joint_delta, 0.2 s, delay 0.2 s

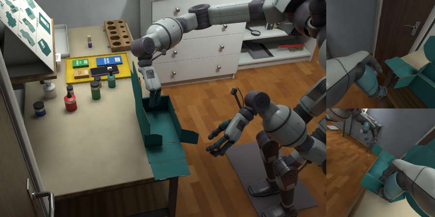R joints 89 42 -65 88 99 -71 -55, 746 -136 860, 0 1 -100, -1 100 1, 3, tips 22 46 152, 30 69 154, 5 69 153. L joints 22 13 -23 139 -32 -92 99, 571 161 846, 62 -24 -75, -37 -93 0, 50, tips 21 -22 153, 29 -93 155, 6 -93 155. Torso joints 430. Base. Camera 1041 1092 1913, -20 -73 -66, -97 25 2

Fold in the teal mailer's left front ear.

R502496500493506485474497t504531486i499478490m501491495 L500500500500500500500499t500500500i501500500m500501500
